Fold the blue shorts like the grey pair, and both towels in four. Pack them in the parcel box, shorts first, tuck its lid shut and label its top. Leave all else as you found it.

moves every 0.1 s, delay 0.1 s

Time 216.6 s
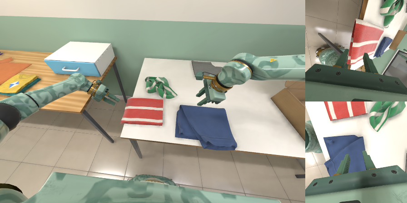C552 R555598329482596522509480598039e616518273 L442625349571570494570429493045e385565286 E506551

R500499499 L494500485 B515495500
L494500487 B515496501
L495500487 B514496501
L495500487 B513496500
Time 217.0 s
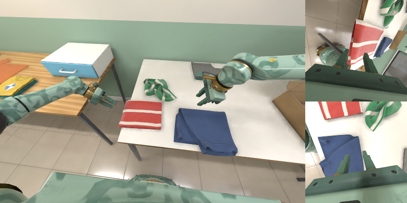C552 R555598329482596522509480598039e616518272 L439625342571570494570429493045e380564280 E506551

L495499488 B512496500
L496499490 B511496500
L496500491 B510497501
L497499492 B508497501
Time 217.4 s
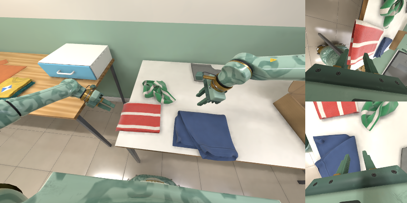C552 R555598329482596522509480598039e616518273 L437626337571570494570429493045e376563276 E506551

L497499494 B506498500
L499499494 B505498500
L499499496 B504499500
L499500498
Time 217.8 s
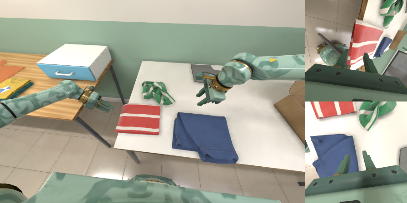C552 R555598329482596522509480597039e616518273 L436625335571570494570429493045e375562275 E506551

hold
hold
hold
hold
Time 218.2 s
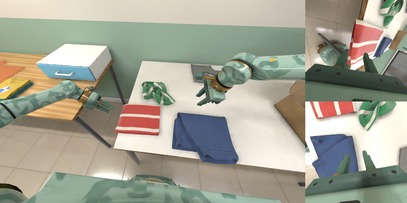C552 R555598329482596522509480597039e616518273 L436625335571570494570428493045e375562274 E506551

hold
hold
L504514496500500498500
L508528492499500495503
L510531491499500494500
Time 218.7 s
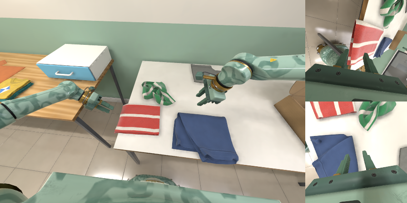C552 R555598329482596522509480597039e616518273 L437628334572569494569428493045e375563274 E506551

L510526492500500495500
L511519493500500495500
L512512495499500495500
L513506497
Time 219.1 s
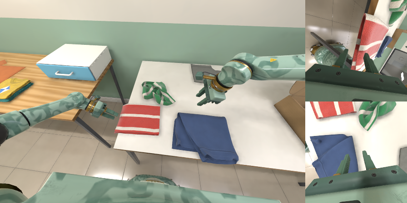C552 R555598329482596522509480597039e616518273 L441640331578562493562422494048e379571274 E506551

L515501498500500499503
L516499498
L516500498
L513500499
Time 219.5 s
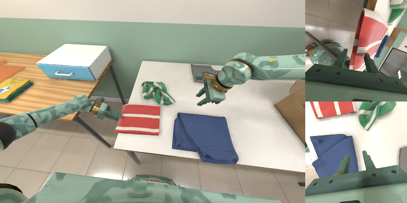C552 R555598329482596522509480597039e616518273 L448641330579560492560420494051e381574275 E506551

L508499499500500500489
L504498499
L500498499501500500490
L498498500
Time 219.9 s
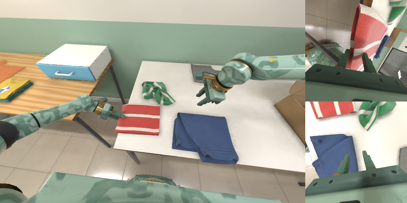C552 R555598329482596522509480597039e616518273 L452641329579560492560420494040e382574276 E506551

L497497500500500500490
L498496500
L498496500500500500490
L498496500
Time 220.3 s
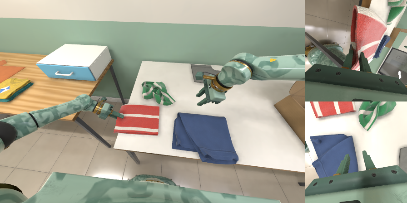C552 R555598329482596522509480597039e616518273 L451640329579560492560420494020e381573275 E506551

L498497500500500501494
L499498500500500501494
L500499499
hold
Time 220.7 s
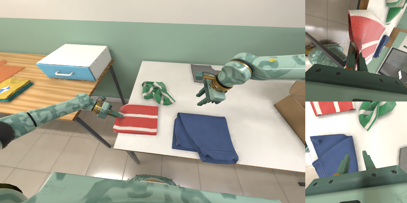C552 R555598329482596522509480597039e616518273 L450639330579561492560420494008e381573275 E506551

hold
hold
hold
L501492499500500503500
L503484499500500506500
